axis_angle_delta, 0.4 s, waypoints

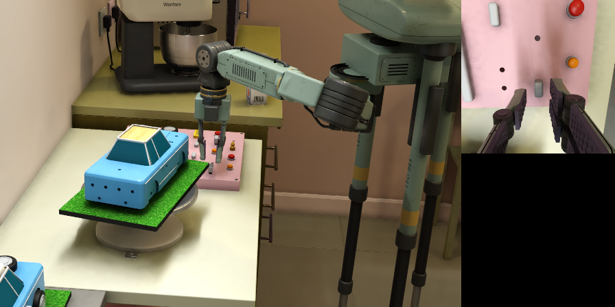R 590 -18 934, 0 1 -100, -93 37 0, 27. Base. Camera 1088 1668 1662, -29 -88 -38, -96 29 5

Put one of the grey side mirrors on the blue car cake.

position: 0.0 0.0 -2.6; rotation: -0.06 0.07 1.00 1.7
base: 0.0 0.0 0.0
